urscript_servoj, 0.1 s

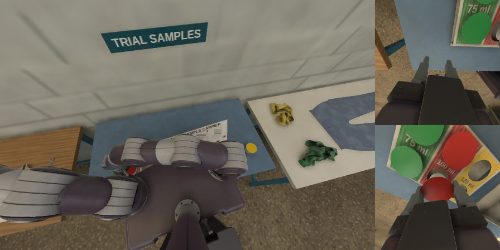R joints -70 71 17 53 0 39 31, 234 289 99, 0 0 -100, 62 -78 0, 74. L joints 67 39 39 97 0 5 -83, 185 488 126, 0 0 -100, -26 -97 0, 42. Torso joints 949. Base. Camera 3 -15 926, 46 -15 -88, -30 -95 0
servoj([-1.2200, 1.2429, 0.2939, 0.9313, 0.0002, 0.6720, 0.5451]) # right
rq_move(56) # right
servoj([1.1749, 0.6760, 0.6729, 1.6988, 0.0054, 0.0952, -1.4430]) # left
rq_move(141) # left
set_torso([0.949])
set_base([0.000, 0.000, 0.0000])

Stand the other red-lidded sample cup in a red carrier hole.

servoj([-1.2198, 1.3090, 0.2850, 0.8836, 0.0004, 0.6581, 0.5446]) # right
rq_move(69) # right
set_base([0.000, 0.000, -0.0001])
